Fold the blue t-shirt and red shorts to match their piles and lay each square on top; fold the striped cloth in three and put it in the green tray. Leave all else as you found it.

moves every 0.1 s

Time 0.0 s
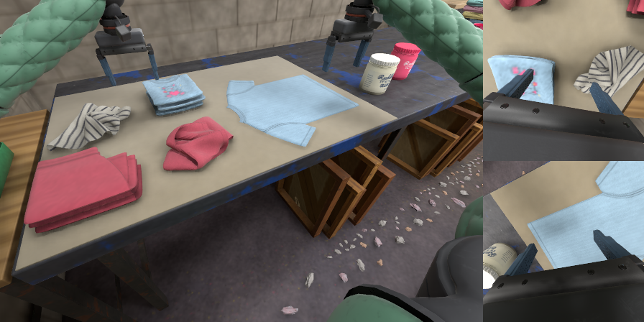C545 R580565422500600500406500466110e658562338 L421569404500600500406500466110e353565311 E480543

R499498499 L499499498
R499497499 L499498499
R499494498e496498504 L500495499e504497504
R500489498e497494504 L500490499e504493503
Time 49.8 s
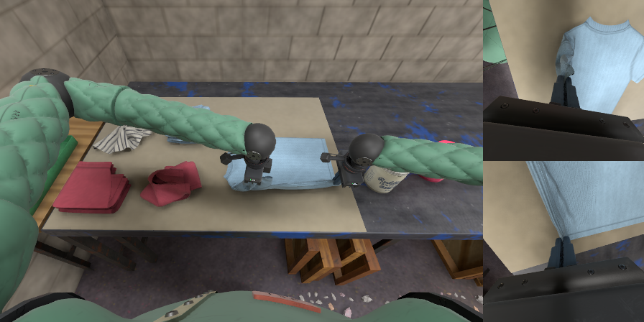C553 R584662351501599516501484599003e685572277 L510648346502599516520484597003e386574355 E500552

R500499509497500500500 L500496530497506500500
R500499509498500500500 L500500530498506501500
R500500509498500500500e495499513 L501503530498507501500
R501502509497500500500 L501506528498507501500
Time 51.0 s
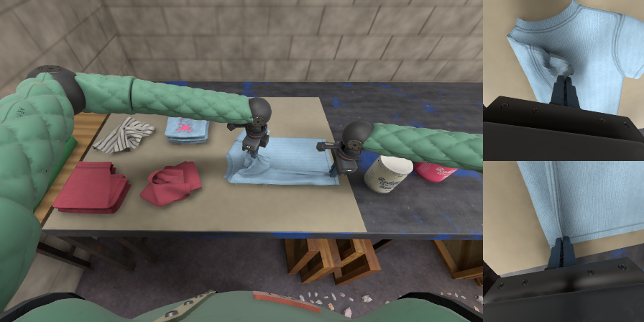C553 R585667362500600505502495600003e681573286 L512659378501600504547496588003e390574356 E500552

R499505503498501500500 L499516511499505500500
R500505502498500499500 L499515509499505501500
R500504502 L499514507499504501500
R500503501499500500500 L500513504499504500500
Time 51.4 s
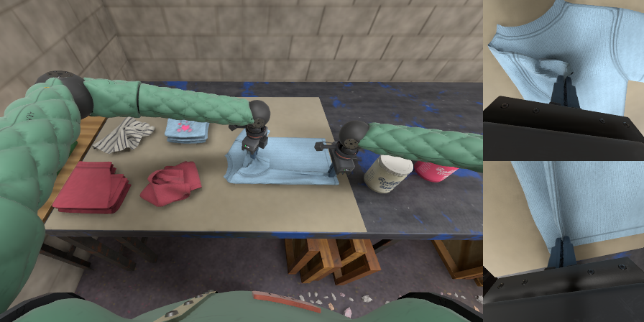C553 R585670363500600502502498600003e680575288 L512666383500600502552498585003e392577356 E500552

R499503500499500500500 L500512504499503500500
R499502500499500500500 L500510503499503500500
R499502500499500500500 L499508502499503500500
hold
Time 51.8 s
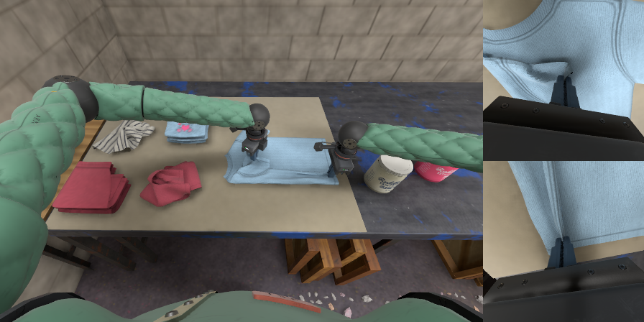C553 R585671363500600501502499600003e679575289 L512671384500600500556500583003e394580356 E500552

L499500499
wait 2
R499499499
hold
R499499499498500500500 L499499499499500501500
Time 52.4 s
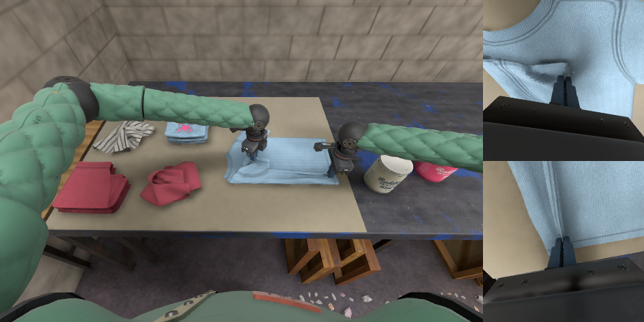C553 R585672363500600500502500600003e679575289 L512672384500600500557500582003e394580356 E500552

R499498499496500500500 L499499499497500502500
R499498500494500500500 L500498500495500504500e514498505
R499498499492500500500 L500498501493500505500
R499498499490500500500 L500497501492500506500
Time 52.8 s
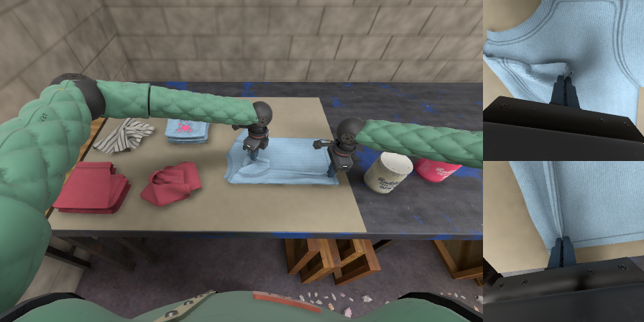C553 R585672363500600490503510600003e678576292 L512672385494600492557510582003e398579357 E500552

R499498499489500500500 L499497501491500506500
R499497500487500500500 L499496501490500507500
R499497500486500500500 L499497501489500508500
R499497500486500500500e487504521 L500497501488500508500
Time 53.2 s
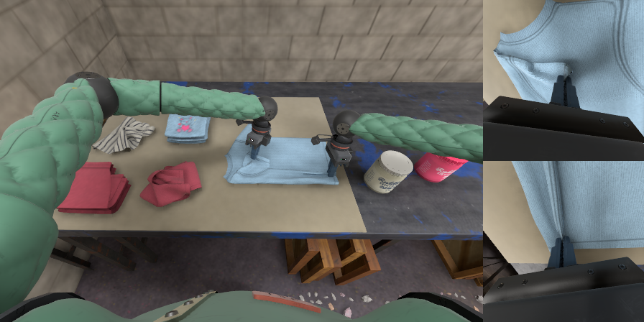C553 R585671364499596472502528596003e675577297 L512671385484596477554528579003e405579359 E500552

R499497499486500500500 L500497501488500508500
R499496499487500500500 L499497501489500508500
R499497499487500501500 L499497500490500507500
R499497499488500500500 L499497500490500507500
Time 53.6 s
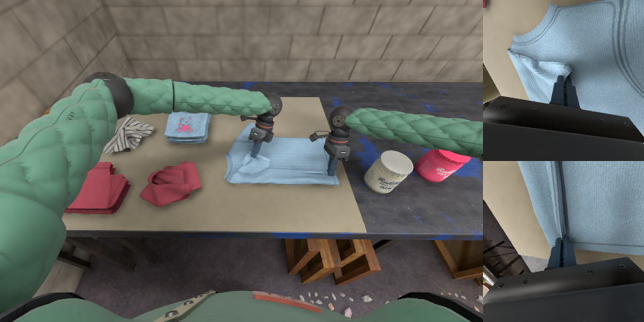C553 R585670363499590457502543590003e671578303 L512671386476590464551543574003e413581361 E500552

R499497499489500500500 L500497500491500506500
R499497499491500500500 L499498500493500505500
R499498499492500500500 L499498500494500505500e522503502
R499498499495500500513 L498498499496500504513
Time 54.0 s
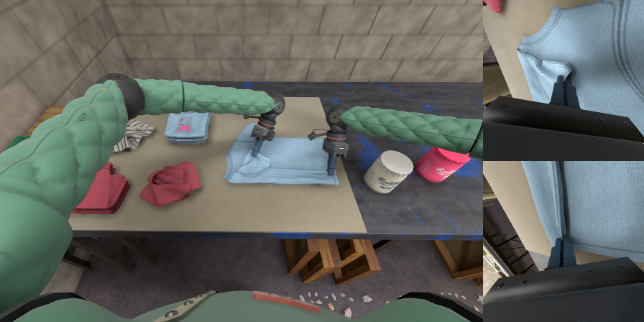C553 R585670363499583444502556583003e668580307 L512670386468583453547557568003e420582361 E500552

R499497497497500500500 L498497498
R500496496 L497497496
R499496495 L497496496
L498496497
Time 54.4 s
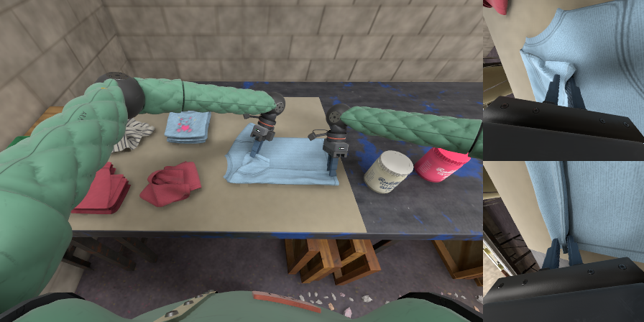C553 R585669362498582442502558582016e667580307 L511669385467582453546557568016e420581362 E500552

R499497498
hold
L499499499
hold
hold
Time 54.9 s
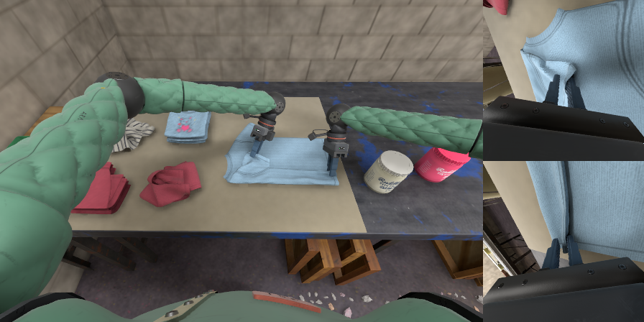C553 R585669362498582442502558582016e668580307 L512669385467582453546557568016e420581361 E500552

R499492501 L501492500
R499486505 L504486503
R499481508e495494509 L507481506
R499480510501500500500 L507480509
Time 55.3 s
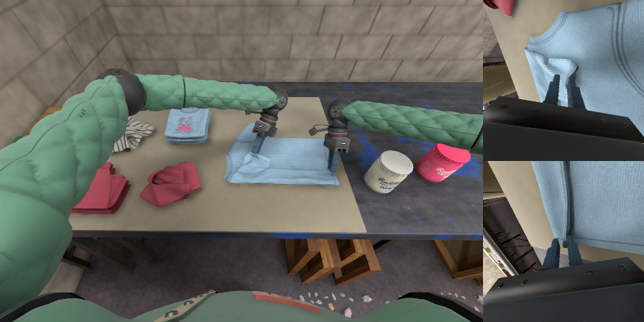C553 R585664365498582443502557582016e668578308 L514664387467582453546557568016e421579362 E500552

R500482514502500500500 L506482512501500499500
R500486518504500500504 L503486516503500497504
R500491523508500499500 L500491522507500495500e505494502
R500494528512500499508 L498494528511499493508e501493502
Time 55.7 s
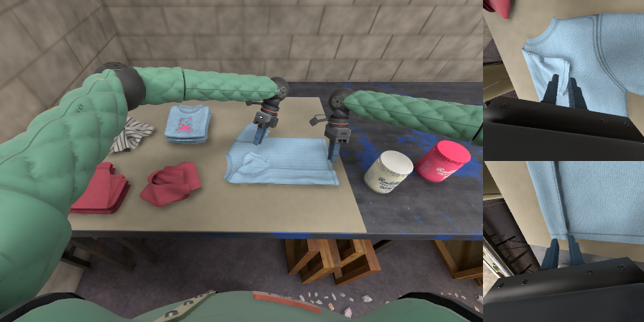C553 R585659373499586449502551586024e667575309 L515659395471586458549551571024e422576363 E500552

R500496533515500499500 L499496533513499492500e500496501
R501496537516500500503 L499496538513499491503e499498500
R501497538516500500500 L499497540513500491500e500498500
R502497538516500499500 L498497541513500491500
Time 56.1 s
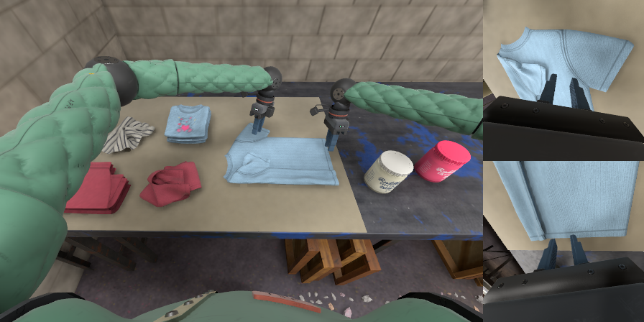C553 R586659389499595469503531595027e666574311 L515659411483595475553531579027e419572363 E500552

R501498536515500499500 L499499538512500492500
R500500533512500500503e491502511 L498501534511499493503
R500503530510500500500e489503513 L499504531509499494500
R501506528509500499500e489505512 L499507528507500495500
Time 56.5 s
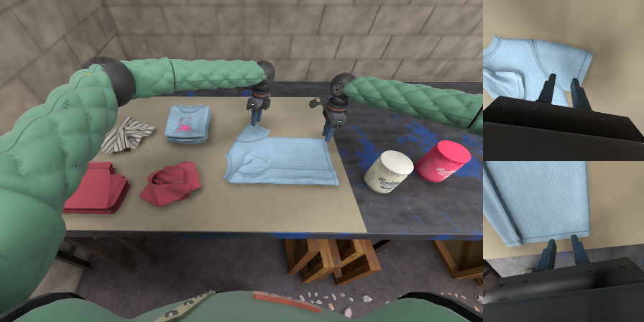C553 R587659401499599483503517599030e664573314 L515659424491599486554516583030e417572363 E500552

R501509523508500499500e489508511 L499508524506500496500
R501509521507500500500e489509511 L498509521506500497500
R500507516505500500500e489508511 L498508516505500497500
R500505512504500500503 L498506512504500498503
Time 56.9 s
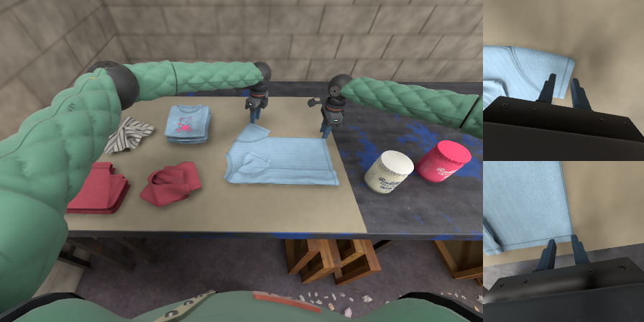C553 R587664410500600493503507600030e662575316 L514664434496600494555507583030e418575362 E500552

R499503507 L498502507
hold
hold
L499498499
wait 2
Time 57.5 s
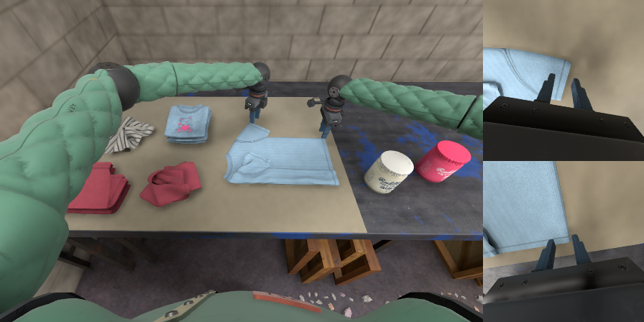C553 R588665412500600494503506600033e661576316 L514665435497600496555506583033e419575362 E500552

R500502500 L500502499
R500505500 L500506499
R500509500 L501509499
R500511500 L500511499
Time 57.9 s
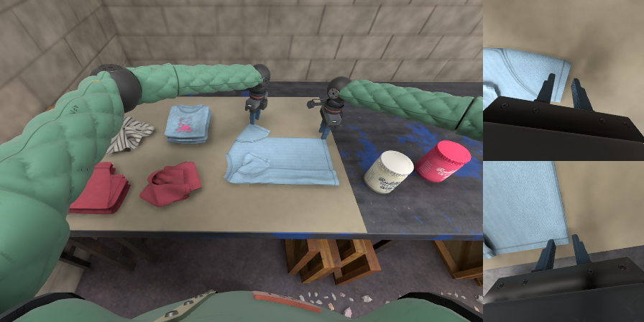C553 R588667412500600494503506600033e661577317 L515667435497600496555506583033e420577362 E500552

R501513501 L501513499
R501511501 L501512499
R500510501 L501510499e515509499
R500507500 L500507499
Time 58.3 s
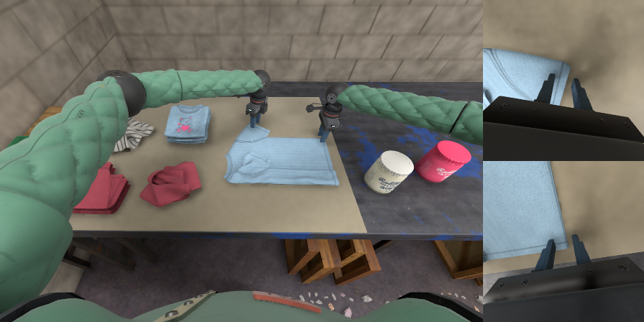C553 R588673413500600494503506600033e660579317 L515673435497600495555506583033e422580362 E500552

R500503499 L500503499
R500500499
hold
L499500498500500499500
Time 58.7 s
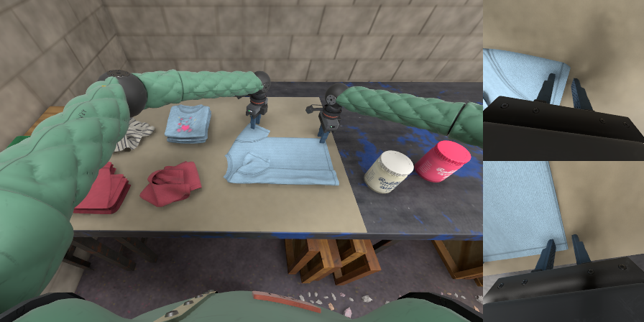C553 R589674413500600494503506600033e659580318 L516674436497600496555505584033e422580362 E500552

hold
hold
R499500498501500499496 L499500498500500500496
R499500497501500499492 L499500497500500500492
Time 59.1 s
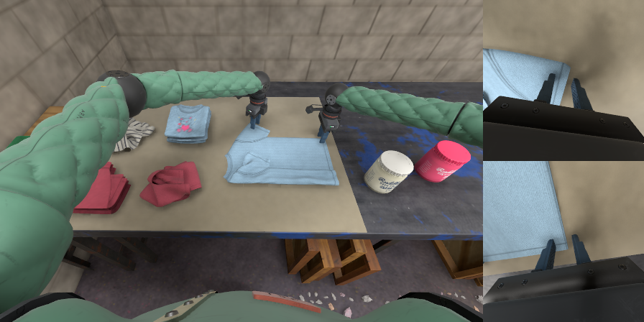C553 R589674413500600495503505600033e659580318 L516674436497600496555505584033e422580362 E500552

L498500497
R500500497500500500496 L498500497500500500496
R500500497 L498500497
R500500497500500500494 L498500497500500500494
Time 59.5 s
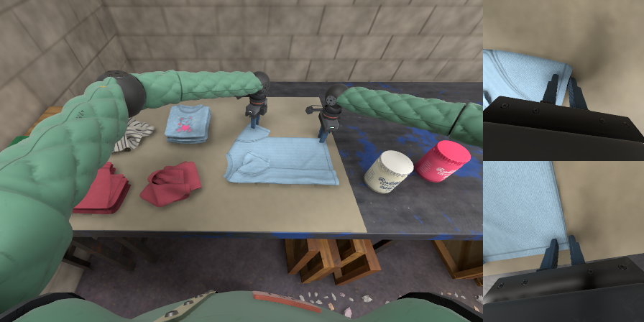C553 R589674413500600495503505600021e660580317 L515674435497600496555505584021e421580362 E500552

R499500496 L497500496
R499500496500500500497 L497500496500500500497
R499500496
R499500496500500500494 L498500497500500500494
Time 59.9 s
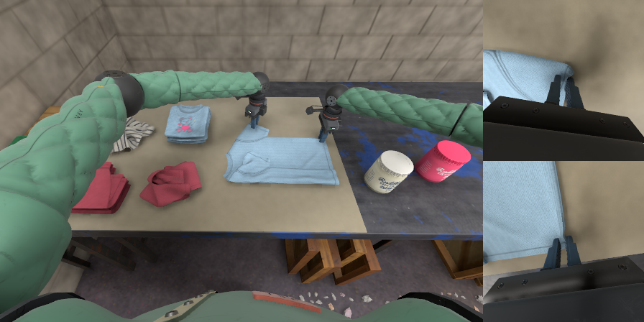C553 R589674412500600495503505600012e660580317 L515674434497600496555505584013e420580362 E500552

R499500494500500500494 L497500495500500500494
R499500493 L496500493500500500495
R499499494 L496500494
hold
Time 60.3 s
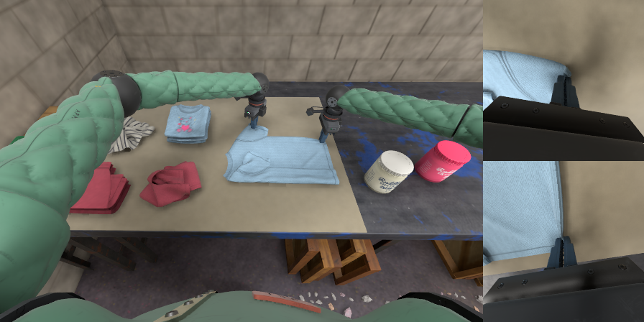C553 R589673410500600495503505600004e661580315 L514673433497600496555505584003e418580361 E500552

hold
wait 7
R499498498501500500500 L498496497501499500500
R499497497502500500500 L498491496502497500500
R499495497503500500500e498498503 L499487495503496500500
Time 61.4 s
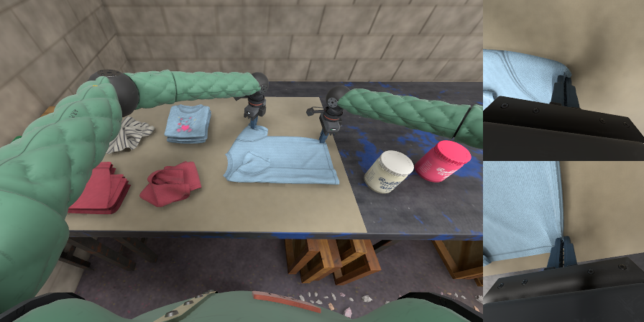C553 R588673410500600496503504600004e662579314 L513673432497600496554505584003e417579361 E500552

R499493497503500500500e498498503 L499484494504495500500
R499491497504500500500 L499483493504494499500
R499492496504500500500 L498482491504493499500
R499491495504500500500 L499481489504493500500
